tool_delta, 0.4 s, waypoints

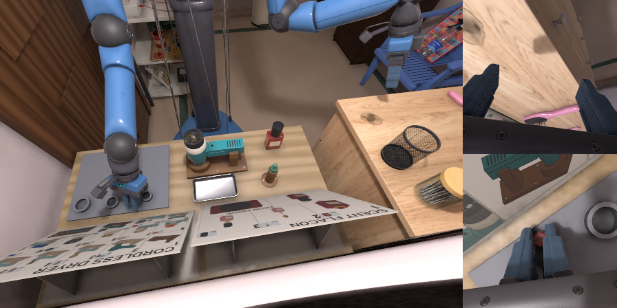R -310 655 198, -13 90 -41, -96 -1 29, 15. L 512 417 542, 37 90 -20, 53 -3 85, 94. Base. Camera 1461, 1 86 51, 100 -1 0

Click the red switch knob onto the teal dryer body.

R515487458497500507485 L500500500 B500500500
